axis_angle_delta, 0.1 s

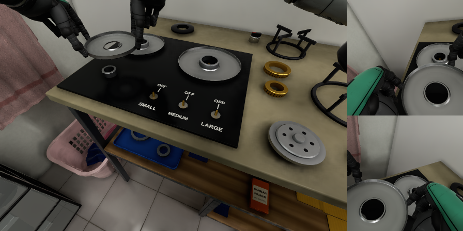R 671 93 97, -9 32 -94, 97 23 -1, 42, tips 9 8 124, 12 87 124, 6 44 73, -10 40 65, -21 39 58. L 640 211 96, 8 -33 -94, -97 -26 1, 43, tips 9 -8 124, 12 -89 125, 6 -44 73, -10 -40 65, -21 -39 59. Base. Camera 239 -2 284, 64 -2 -77, -2 -100 1

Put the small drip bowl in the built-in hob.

right position: -0.2 0.6 0.0; rotation: 0.65 0.09 0.75 0.7; gripper: 3.8; thumb: 0.7 0.2 0.1; index: 0.3 -0.3 0.1; middle: 0.0 0.0 0.0; ring: 0.0 0.0 0.0; little: 0.0 0.0 0.0
left position: 0.1 -0.5 0.0; rotation: -0.42 -0.10 -0.90 0.7; gripper: 2.8; thumb: 0.6 -0.2 0.1; index: 0.3 0.4 0.0; middle: 0.0 0.0 0.0; ring: 0.0 0.0 0.0; little: 0.0 0.0 0.0
base: -0.8 -1.2 3.0
